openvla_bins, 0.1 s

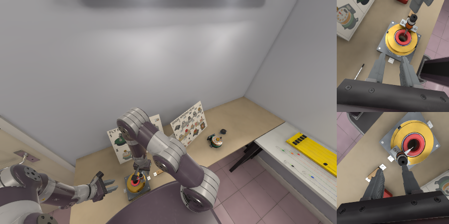R -156 390 734, -1 77 64, -100 -6 6, 40. L -325 433 665, 44 31 84, 68 50 -54, 34. Base. Camera 947, 0 -73 -69

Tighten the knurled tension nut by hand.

142 123 129 120 141 143 126 128 128 128 128 128 128 91 128 128 128
